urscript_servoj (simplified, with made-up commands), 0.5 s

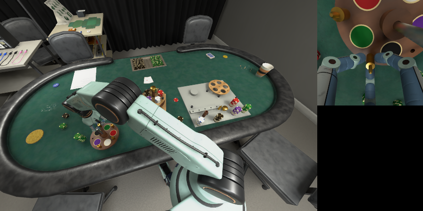R joints -39 52 66 -6 54 -54, 469 407 823, 0 2 -100, -11 99 2, 19, tips 0 -18 145, 15 9 145, -15 9 144. Torso joints 241. Base. Camera 39 179 1477, 51 -25 -83, -44 -90 0
servoj([-0.6812, 0.9030, 1.1581, -0.1113, 0.9463, -0.9439])
rq_move(221)
set_thumb([0.000, -0.018, 0.145])
set_index([0.015, 0.009, 0.145])
set_middle([-0.015, 0.009, 0.144])
set_torso([0.241])
set_base([0.000, 0.000, 0.0000])

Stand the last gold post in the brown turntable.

servoj([-0.6689, 0.7654, 1.2556, -0.1066, 0.9830, -0.9534])
rq_move(209)
set_thumb([0.000, -0.020, 0.146])
set_index([0.018, 0.011, 0.147])
set_middle([-0.018, 0.011, 0.146])
set_base([0.000, 0.000, 0.0002])
